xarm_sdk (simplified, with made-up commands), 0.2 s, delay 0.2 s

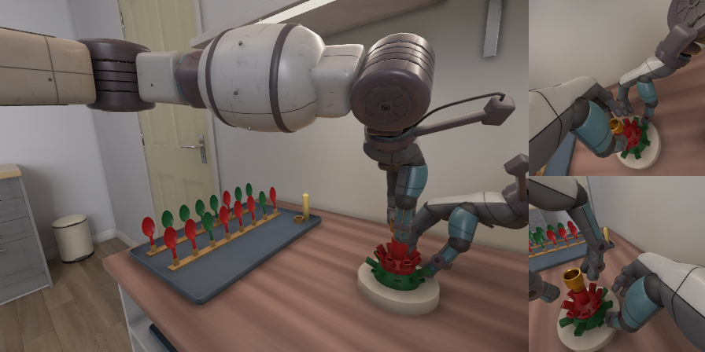R 858 -47 43, -44 38 -82, 66 75 -1, 43, tips 22 27 154, 34 90 154, 9 91 154. L 796 -27 130, 1 0 -100, -95 -30 -1, 38, tips 22 -29 153, 34 -87 154, 9 -88 154. Base. Camera 348 -146 323, 70 68 -23, 68 -73 -7
right.set_servo_cartesian([857.8, -46.5, 43.3, -179.4, -35.1, 138.1])
right.set_gripper_position(305)
right.move_thumb(21.7, 27.4, 153.6)
right.move_index(33.6, 90.3, 154.4)
right.move_middle(8.8, 90.7, 154.1)
left.set_servo_cartesian([795.9, -26.8, 129.6, -179.7, 0.0, -72.7])
left.set_gripper_position(273)
left.move_thumb(22.3, -29.1, 152.7)
left.move_index(33.9, -87.2, 154.1)
left.move_middle(9.3, -88.4, 153.9)
base.move(0.0, 0.0, 0.0)

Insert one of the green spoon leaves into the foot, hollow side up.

right.set_servo_cartesian([857.2, -46.1, 39.4, -180.2, -35.2, 138.5])
right.set_gripper_position(350)
right.move_thumb(16.3, 20.9, 153.4)
right.move_index(33.6, 89.9, 154.4)
right.move_middle(8.8, 90.8, 154.1)
left.set_servo_cartesian([797.2, -26.7, 136.3, -179.8, 0.0, -72.7])
left.set_gripper_position(270)
left.move_thumb(21.9, -28.9, 152.7)
left.move_index(33.9, -86.6, 154.1)
left.move_middle(9.4, -86.9, 154.9)
base.move(0.0, 0.1, 0.0)
